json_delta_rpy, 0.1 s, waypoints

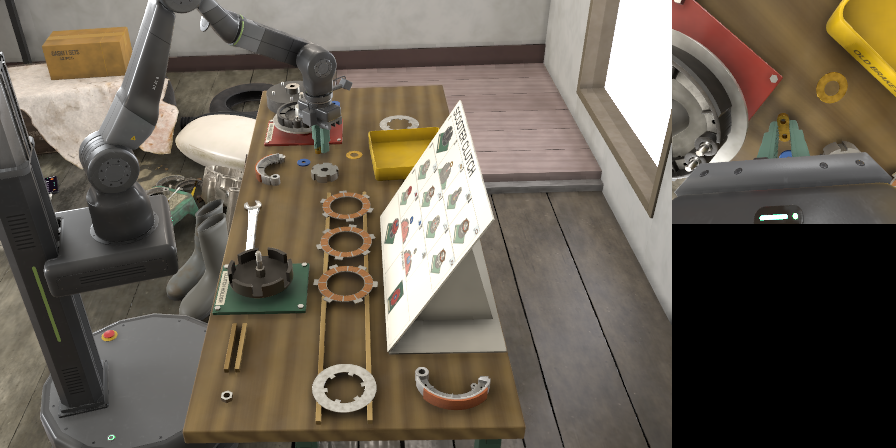R 577 43 21, 0 0 -100, 48 -88 0, 15. Base. Camera 223 -1579 929, 19 80 -57, 97 -26 -4

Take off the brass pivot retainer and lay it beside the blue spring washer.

{"arm": {"position": {"x": -0.6, "y": 0.2, "z": -7.7}, "rotation": {"roll": 0.0, "pitch": -0.1, "yaw": -0.8}, "grip": 0.00}, "base": {"forward": 0.4, "left": 0.3, "turn_left": 0.0}}
